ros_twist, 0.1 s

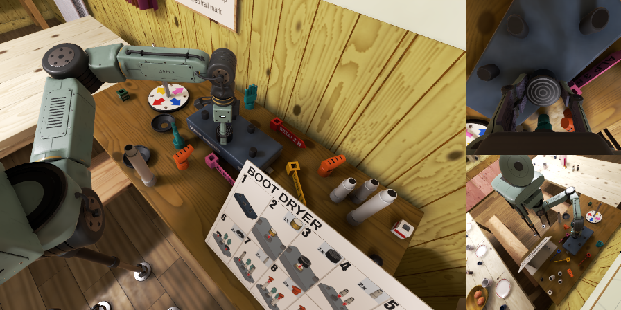R 682 44 86, 1 1 -100, -74 -67 -1, 56. Base. Camera 359 -308 647, 41 39 -82, 71 -71 2

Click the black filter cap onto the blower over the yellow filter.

twist: {linear: {x: 0.000, y: 0.001, z: -0.005}, angular: {x: 0.00, y: 0.00, z: 0.00}}
gripper: {position: 0.046}
cmd_vel: {linear: {x: 0.000, y: 0.000}, angular: {z: 0.00}}
